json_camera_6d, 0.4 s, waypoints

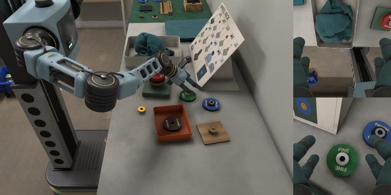R 194 -59 1028, 68 35 65, 36 61 -71, 82, tips 19 -49 131, 19 49 131, -19 50 131, -19 -50 131. L 47 -498 1040, 3 75 66, -1 66 -75, 112, tips 19 66 131, 19 -66 131, -19 -66 131, -19 66 131. Base. Camera 716, -3 -75 -66
{"right": {"position": [0.194, -0.059, 1.028], "rotation": [0.641, -0.710, -0.291, 0.358, 0.612, -0.706], "gripper": 0.082, "thumb": [0.019, -0.049, 0.131], "index": [0.019, 0.049, 0.131], "middle": [-0.019, 0.050, 0.131], "ring": [-0.019, -0.050, 0.131]}, "left": {"position": [0.047, -0.498, 1.040], "rotation": [0.999, -0.014, -0.029, -0.013, 0.664, -0.747], "gripper": 0.112, "thumb": [0.019, 0.066, 0.131], "index": [0.019, -0.066, 0.131], "middle": [-0.019, -0.066, 0.131], "ring": [-0.019, 0.066, 0.131]}, "base": [0.000, 0.000, 0.000]}

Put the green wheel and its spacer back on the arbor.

{"right": {"position": [0.195, -0.027, 1.056], "rotation": [0.639, -0.711, -0.292, 0.358, 0.612, -0.706], "gripper": 0.082, "thumb": [0.019, -0.049, 0.131], "index": [0.019, 0.049, 0.131], "middle": [-0.019, 0.050, 0.131], "ring": [-0.019, -0.049, 0.131]}, "left": {"position": [0.047, -0.498, 1.040], "rotation": [0.999, -0.014, -0.029, -0.013, 0.664, -0.747], "gripper": 0.112, "thumb": [0.019, 0.066, 0.131], "index": [0.019, -0.066, 0.131], "middle": [-0.019, -0.066, 0.131], "ring": [-0.019, 0.066, 0.131]}, "base": [0.000, 0.000, 0.000]}
